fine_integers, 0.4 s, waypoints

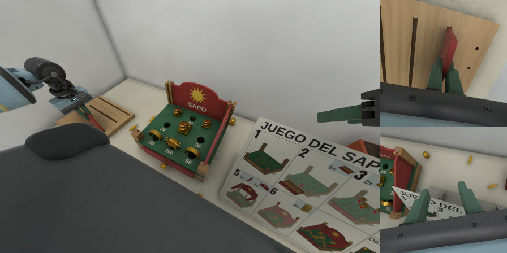R 465 -145 326, 52 24 -82, 43 -90 0, 49. L 302 611 97, 0 0 -100, -100 6 0, 7. Base. Camera 179 36 508, 55 29 -78, 47 -88 0
46488,-14501,32573,-28057,-6303,-8942,4931,30189,61068,9733,21492,-22911,17,689,0,0,0

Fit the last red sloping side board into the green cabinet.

46486,-14499,32573,-28056,-6305,-8942,4931,30574,60606,12746,21804,-22635,-22,0,4,-2,0
